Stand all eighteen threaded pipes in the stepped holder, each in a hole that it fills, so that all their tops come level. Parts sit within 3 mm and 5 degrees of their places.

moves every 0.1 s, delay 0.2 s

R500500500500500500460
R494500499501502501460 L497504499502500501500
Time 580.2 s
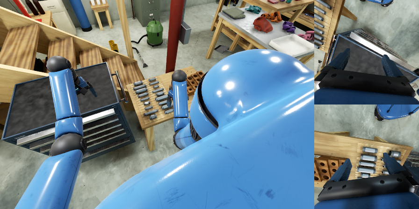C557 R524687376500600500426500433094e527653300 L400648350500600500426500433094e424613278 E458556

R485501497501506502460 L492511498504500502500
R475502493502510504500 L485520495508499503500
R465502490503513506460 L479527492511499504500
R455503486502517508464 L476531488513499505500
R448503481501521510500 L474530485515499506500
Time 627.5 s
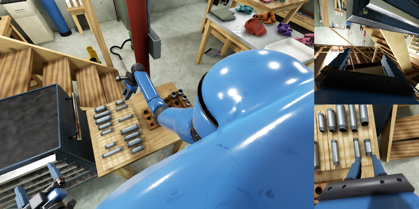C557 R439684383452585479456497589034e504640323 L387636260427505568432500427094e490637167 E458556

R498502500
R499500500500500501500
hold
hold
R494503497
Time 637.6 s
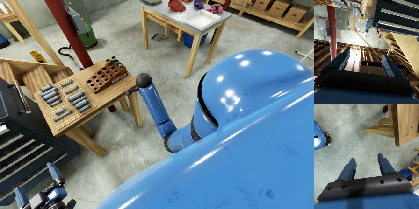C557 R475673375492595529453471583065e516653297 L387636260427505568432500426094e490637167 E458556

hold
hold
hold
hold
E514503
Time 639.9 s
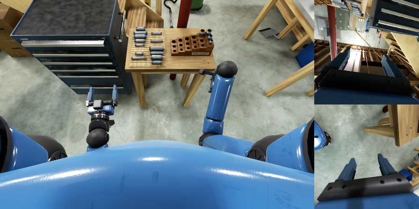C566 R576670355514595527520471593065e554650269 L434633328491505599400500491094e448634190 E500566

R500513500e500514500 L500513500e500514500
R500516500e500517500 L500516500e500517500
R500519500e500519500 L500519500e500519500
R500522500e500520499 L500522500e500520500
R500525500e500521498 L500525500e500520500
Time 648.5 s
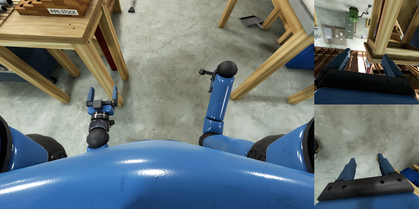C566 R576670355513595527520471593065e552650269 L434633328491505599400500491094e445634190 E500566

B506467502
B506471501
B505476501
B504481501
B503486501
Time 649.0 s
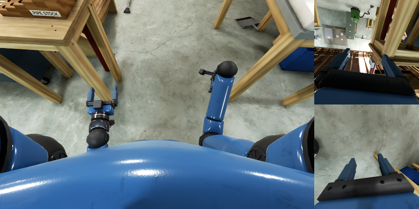C566 R576670355513595527520471593065e553650269 L434633328491505599400500491094e446634190 E500566

B502491501
B500495500
hold
hold
hold
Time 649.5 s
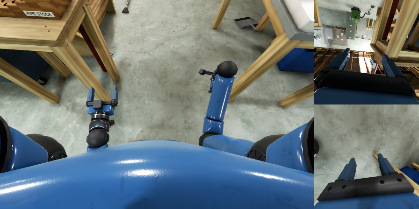C566 R576670355514595527520471593065e554650269 L434633328491505599400500491094e448634190 E500566

hold
hold
hold
hold
B502499500
B505499501
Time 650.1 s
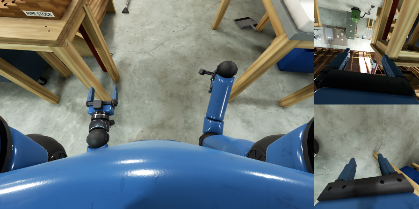C566 R576670355514595527520471593065e554650269 L434633328491505599400500491094e448634190 E500566

B507498502
B508498502
B510497502
B512496502
B515496503
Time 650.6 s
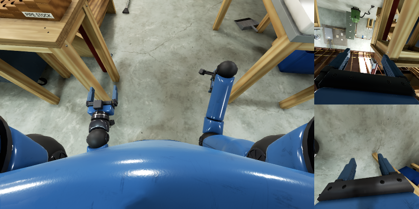C566 R576670355514595527520471593065e554650269 L434633328491505599400500491094e448634190 E500566

B517496503
B518495503
B520494504
B522494505
B524493505
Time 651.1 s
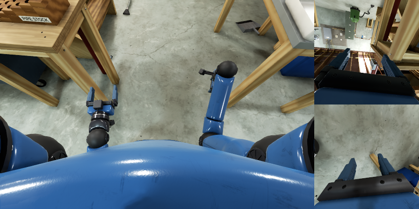C566 R576670355514595527520471593065e554650268 L434633328491505599400500491094e448634189 E500566

B525493505
B527492505
B529492506
B531491506
B533491506
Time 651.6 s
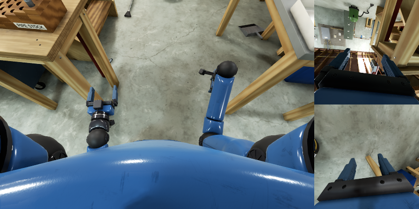C566 R576670355514595527520471593065e554650270 L434633328491505599400500491094e448634191 E500566

B534490507
B535490507
B537490507
B538490507
B539489508
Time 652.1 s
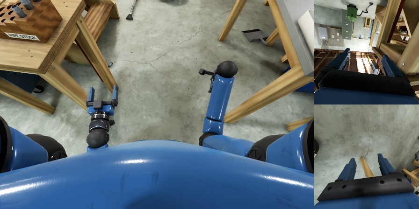C566 R576670355514595527520471593065e554650267 L434633328491505599400500491094e447634189 E500566

B541488508
B542488508
B543488509
B544488509
B545488509
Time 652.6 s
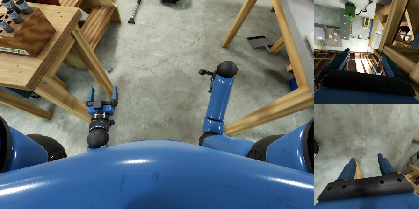C566 R576670355514595527520471593065e554650267 L434633328491505599400500491094e447634188 E500566

B546487509
B547487509
B548487509
B549487510
B549486510
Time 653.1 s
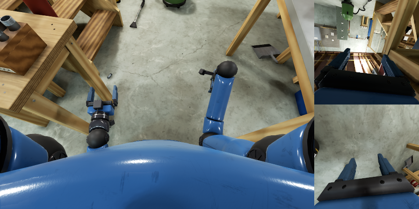C566 R576670355514595527520471593065e554650267 L434633328491505599400500491094e447634188 E500566

B549486510
B550486510
B550486510
B550486510
B551486510
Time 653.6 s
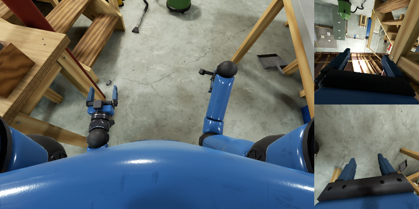C566 R576670355514595527520471593065e554650267 L434633328491505599400500491094e447634188 E500566

B551486510
B551486510
B551486510
B551486510
B550486510
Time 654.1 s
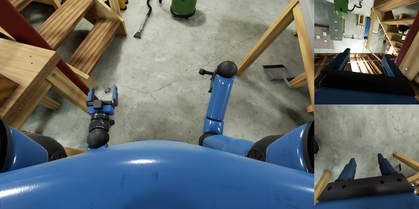C566 R576670355514595527520471593065e554650266 L434633328491505599400500491094e447634188 E500566

B550486510
B550486509
B550486509
B549486510
B548487510
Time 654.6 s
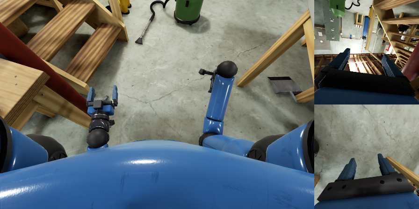C566 R576670355514595527520471593065e554650269 L434633328491505599400500491094e448634190 E500566

B547487509
B547487509
B546487509
B545487509
B544488509
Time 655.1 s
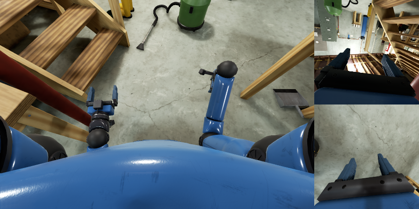C566 R576670355514595527520471593065e554650267 L434633328491505599400500491094e447634188 E500566

B543488509
B542488508
B541489508
B539489508
B538489508
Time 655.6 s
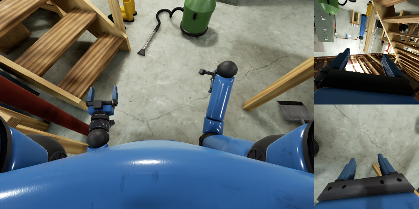C566 R576670355514595527520471593065e554650267 L434633328491505599400500491094e447634188 E500566

B537490507
B535490506
B533490507
B532491507
B531492506
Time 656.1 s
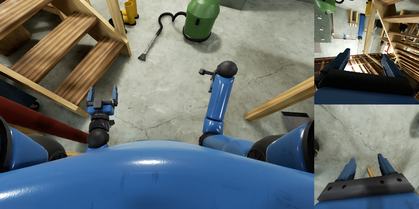C566 R576670355514595527520471594065e554650267 L434634328491505599400500491094e447634188 E500566

B529492505
B527492505
B526493505
B524494505
B522494505
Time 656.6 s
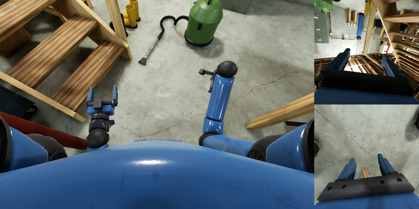C566 R576670355514595527520471593065e554650268 L434633328491505599400500491094e447634189 E500566

B520494504
B518495503
B516495503
B514496503
B512497503
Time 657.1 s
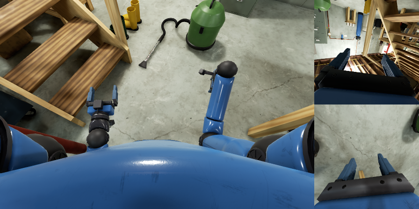C566 R576670355514595527520471593065e554650268 L434633328491505599400500491094e447634189 E500566

B510497502
B508497501
B506498501
B505499501
hold
